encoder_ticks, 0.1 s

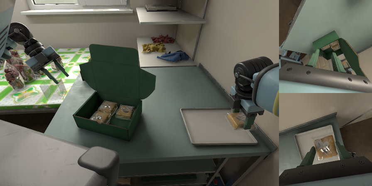R joints 144 55 -121 81 -89 85 -84, 573 -480 105, 8 -25 -97, -96 -28 0, 65. L joints 130 61 -88 95 -54 82 -95, 510 260 190, -1 -57 -82, 75 -54 37, 40. Torso joints 401. Base. Camera 115 -225 503, 76 24 -61, 30 -95 -1
3681,2674,667,2969,1034,3011,1095,65,3522,2737,1042,3126,1433,2976,964,40,401,0,0,2048

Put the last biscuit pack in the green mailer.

3704,2676,693,3048,1046,3036,1072,63,3522,2737,1042,3126,1433,2976,964,40,401,0,0,2048
